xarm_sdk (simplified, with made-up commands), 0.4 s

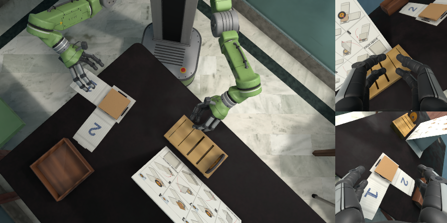R 538 -230 1023, 36 61 -70, 86 8 50, 117, tips 19 -67 146, 18 66 147, -18 66 146, -18 -66 146. L 646 216 999, 54 -55 -64, -84 -38 -38, 21, tips 19 19 147, 18 -19 147, -18 -19 146, -18 19 147. Base. Camera 810 119 1951, -19 -3 -98, -18 98 1
right.set_servo_cartesian([538.3, -229.8, 1022.9, 144.4, -30.1, 114.9])
right.set_gripper_position(789)
right.move_thumb(18.8, -66.5, 146.3)
right.move_index(18.4, 66.5, 146.7)
right.move_middle(-18.4, 66.1, 146.2)
right.move_ring(-18.4, -66.2, 146.4)
left.set_servo_cartesian([646.4, 215.8, 999.4, -149.1, -41.8, -87.7])
left.set_gripper_position(144)
left.move_thumb(18.5, 18.6, 147.0)
left.move_index(18.4, -18.7, 146.9)
left.move_middle(-18.4, -19.0, 146.4)
left.move_ring(-18.4, 18.9, 146.5)
base.move(0.0, 0.0, 0.0)

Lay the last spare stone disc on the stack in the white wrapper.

right.set_servo_cartesian([537.4, -229.4, 1023.0, 144.4, -30.1, 114.9])
right.set_gripper_position(793)
right.move_index(18.4, 66.8, 146.7)
right.move_middle(-18.4, 66.2, 146.1)
right.move_ring(-18.4, -66.8, 146.5)
left.set_servo_cartesian([674.1, 291.3, 1002.5, -162.0, -45.5, -64.4])
left.set_gripper_position(142)
left.move_thumb(18.5, 18.7, 147.0)
left.move_index(18.4, -18.4, 146.9)
left.move_middle(-18.4, -18.7, 147.2)
left.move_ring(-18.4, 18.5, 147.3)
base.move(0.0, -0.1, 0.0)
